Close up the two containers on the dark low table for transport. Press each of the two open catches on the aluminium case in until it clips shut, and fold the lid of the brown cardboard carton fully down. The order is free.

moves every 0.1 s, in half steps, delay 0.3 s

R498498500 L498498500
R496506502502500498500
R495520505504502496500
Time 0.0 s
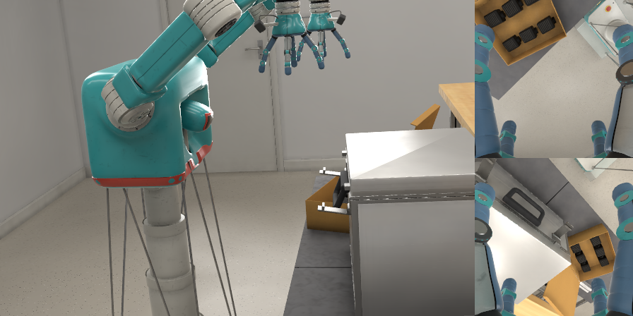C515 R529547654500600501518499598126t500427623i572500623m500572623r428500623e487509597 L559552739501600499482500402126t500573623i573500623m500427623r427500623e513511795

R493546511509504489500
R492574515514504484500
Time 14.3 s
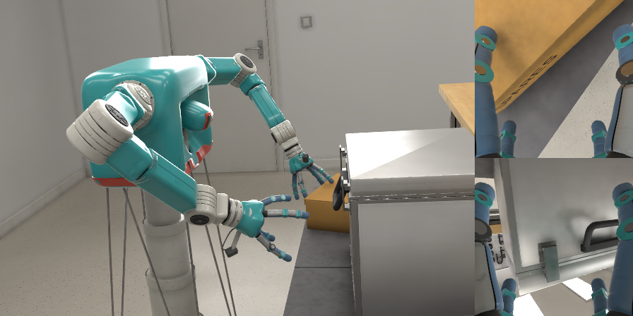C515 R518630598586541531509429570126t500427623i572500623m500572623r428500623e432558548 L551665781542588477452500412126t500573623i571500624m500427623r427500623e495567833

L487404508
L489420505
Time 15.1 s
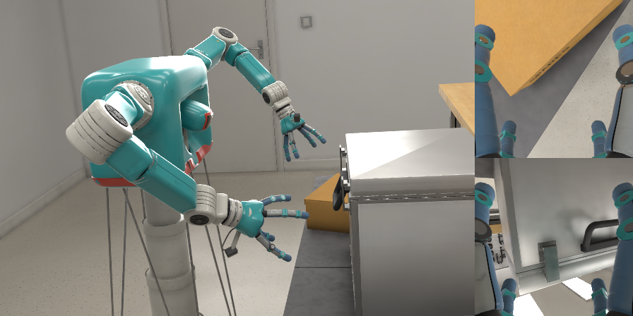C515 R518630598586541531509429570126t500427623i572500623m500572623r428500623e432558548 L546632783542588478452500412126t500573623i573500623m500427623r427500623e481544837

hold
hold
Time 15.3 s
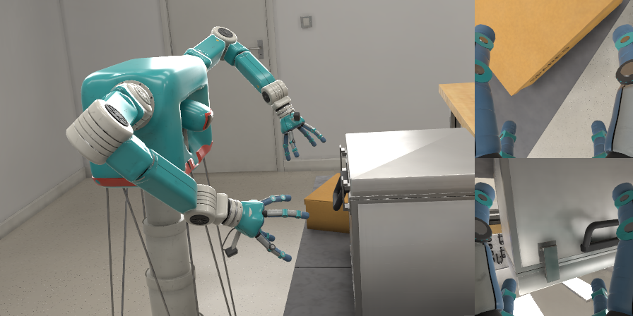C515 R518630598586541531509429570126t500427623i572500623m500572623r428500623e432558548 L546632783541588477452500412126t500573623i573500623m500427623r427500623e481544837

hold
hold
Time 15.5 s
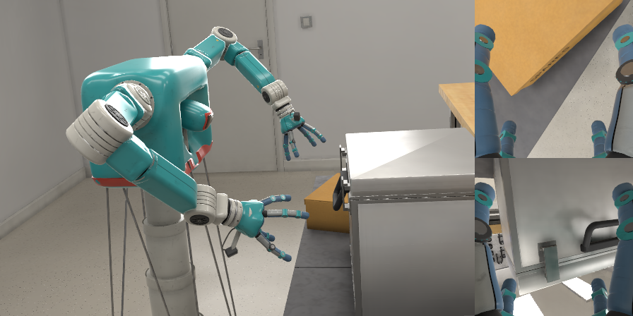C515 R518630598586541531509429570126t500427623i572500623m500572623r428500623e432558548 L546632783541588477452500412126t500573623i573500623m500427623r427500623e481544837

hold
hold
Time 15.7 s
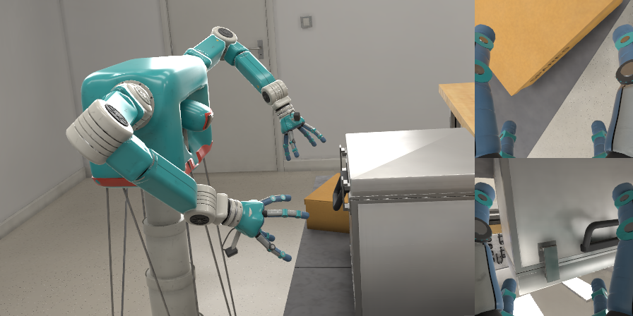C515 R518630598586541531509429570126t500427623i572500623m500572623r428500623e432558548 L546632783541588477452500412126t500573623i573500623m500427623r427500623e481544837

hold
hold
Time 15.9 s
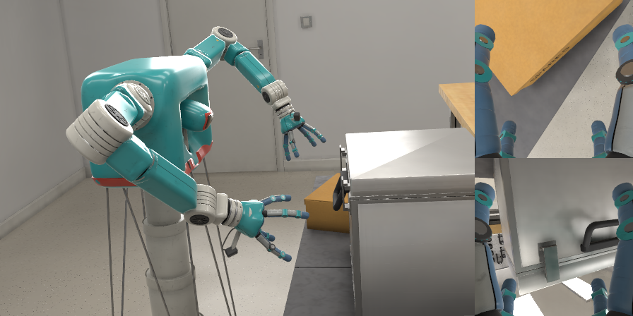C515 R518630598586541531509429570126t500427623i572500623m500572623r428500623e432558548 L546632783541588477452500412126t500573623i573500623m500427623r427500623e481544837

done
